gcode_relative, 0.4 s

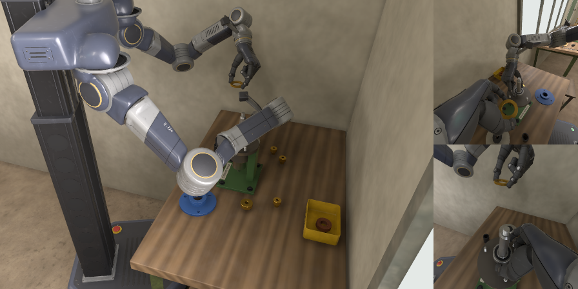R 462 -36 182, -45 20 -87, 40 92 0, 30, tips 14 16 124, 15 77 125, 6 45 63, -11 43 56, -22 42 51. L 461 107 306, -41 -29 -87, -59 81 1, 27, tips 15 -17 125, 15 -74 125, 6 -45 62, -11 -43 56, -22 -41 51. Base. Camera 248 -970 821, 11 81 -58, 99 -12 2

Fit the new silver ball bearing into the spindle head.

T1 G91 G1 X0.0 Y0.0 Z0.0 A0.0 B0.0 C0.0 S39.9
T1 M100 (thumb) 0.5 -5.6 0.0
T1 M100 (index) 0.0 5.7 0.0
T1 M100 (middle) 0.0 0.1 8.4
T1 M100 (ring) 0.8 -2.7 5.6
T1 M100 (little) 0.5 -1.8 5.3
T2 G91 G1 X0.0 Y0.0 Z0.0 A0.0 B0.0 C0.0 S12.4
